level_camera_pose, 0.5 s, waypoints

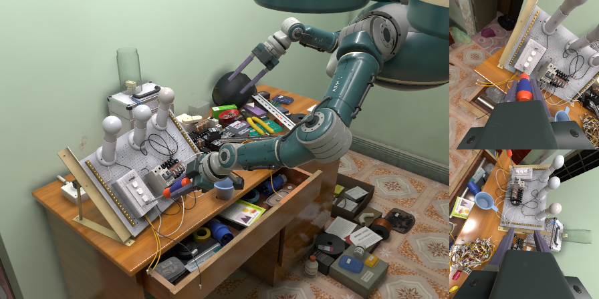R 41 478 1197, -70 69 -15, -69 -63 35, 42. L -122 629 861, -64 66 39, 8 -45 89, 25. Camera 909, 0 51 86, 100 0 0
R510619549430569485431437535042 L469657465436566539508455589025

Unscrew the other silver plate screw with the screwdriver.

L469657466436567538568526569000
